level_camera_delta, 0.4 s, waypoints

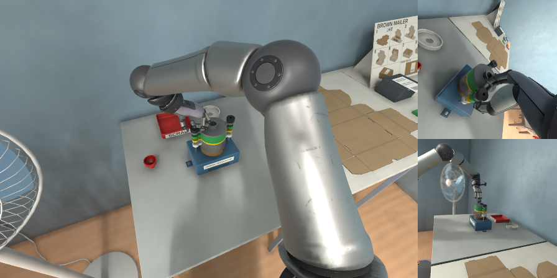R -44 409 417, 0 100 0, 97 0 23, 32, tips 13 17 105, 20 62 105, 6 62 105, -8 34 56. Base. Head -22 48. Camera 582, 0 74 67, 100 0 0

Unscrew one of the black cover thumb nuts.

R501500500500500500489t500506500i500496500m500495500r500500499 B500500499 E501500
